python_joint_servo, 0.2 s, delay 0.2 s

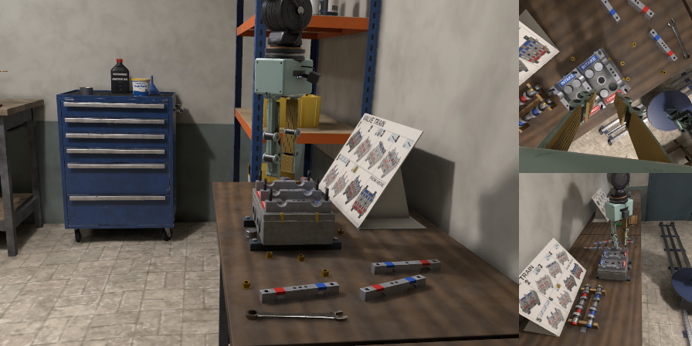R joints 67 45 101 0 33 67, 348 -732 193, 0 -1 -100, -72 69 -1, 48. Torso joints 224. Base. Camera -716 -543 427, 96 -13 -23, -12 -99 3
arm.servo_j([1.161, 0.794, 1.756, -0.001, 0.582, 1.175])
arm.gripper.move(0.048)
torso.move(0.224)
base.move(0.000, 0.000, 0.000)

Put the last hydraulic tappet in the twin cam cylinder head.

arm.servo_j([1.121, 0.763, 1.852, 0.012, 0.526, 0.652])
